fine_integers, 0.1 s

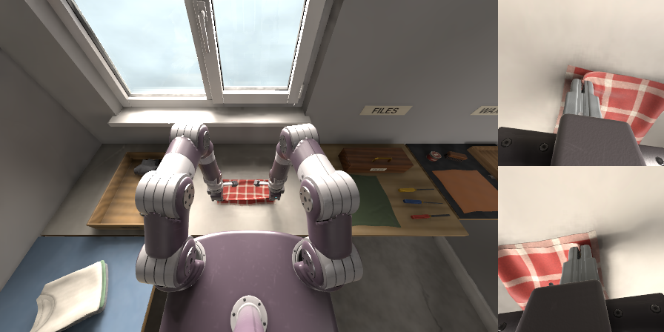R 384 -123 831, 0 0 -100, -100 -1 0, 2. L 380 153 833, 0 0 -100, 100 1 0, 2. Base. Head 0 55. Camera 15 0 1654, 57 0 -82, 0 -100 0
38414,-12297,83136,22351,-22069,-3,236,37970,15299,83308,22139,22266,57,197,0,0,0,-3,9584

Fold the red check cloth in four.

38101,-12383,82758,22327,-22083,-11,38,37732,15261,82954,22136,22277,74,0,7,3,0,-4,9578
